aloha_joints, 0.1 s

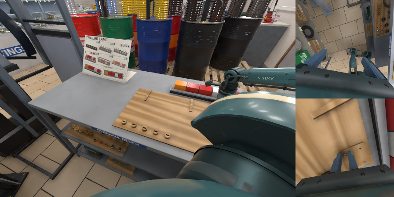R joints 67 118 -93 104 -85 66 -35, 188 -607 32, -1 -1 -100, 33 -94 1, 20. L joints 143 61 -114 92 117 -112 31, 401 361 356, 0 -1 -100, 0 -100 1, 110. Torso joints 299. Base. Head -40 40. Camera 94 -55 476, 58 -49 -65, -64 -77 0
[2.503, 1.060, -1.997, 1.612, 2.040, -1.948, 0.546, 1.00, 1.173, 2.062, -1.616, 1.812, -1.487, 1.146, -0.609, 0.18, 0.299, 0.000, 0.000, 0.000, -0.700, 0.702]

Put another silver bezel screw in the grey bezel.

[2.503, 1.060, -1.997, 1.612, 2.040, -1.949, 0.546, 1.00, 1.173, 2.062, -1.617, 1.812, -1.486, 1.146, -0.610, 0.00, 0.299, 0.000, 0.000, 0.000, -0.699, 0.702]
